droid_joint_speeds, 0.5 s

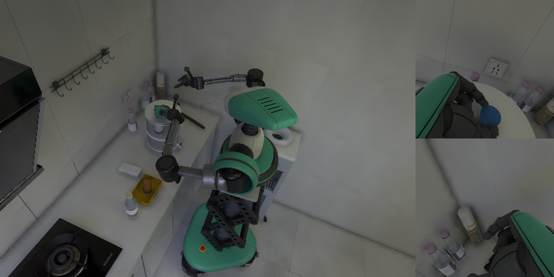R joints 113 86 -115 118 30 -72 148, 527 -456 347, 76 6 -64, 8 -100 0, 39, tips 15 10 125, 15 83 125, 7 44 74, -10 40 66, -21 39 60. L joints 76 6 -84 88 -161 54 -47, 532 -232 320, 22 -80 -55, -97 -26 -1, 17, tips 15 -24 124, 15 -69 125, 6 -45 63, -10 -43 56, -22 -42 50. Torso joints 360. Base. Camera 21 874 1366, 13 -67 -73, -95 -30 11

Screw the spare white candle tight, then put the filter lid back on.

[0.00, 0.00, 0.00, 0.00, 0.00, 0.00, 0.00, 0.60, 0.000, 0.000, 0.000, 0.000, 0.000, 0.000, 0.000, 0.000, 0.000, 0.000, 0.000, 0.000, 0.000, 0.000, 0.000, -0.03, 0.00, -0.02, -0.02, -0.04, -0.02, 0.02, 0.98, 0.000, 0.000, 0.000, 0.000, 0.000, 0.000, 0.000, 0.000, 0.000, 0.000, 0.000, 0.000, 0.000, 0.000, 0.000, 0.000, 0.000, 0.000, 0.000]
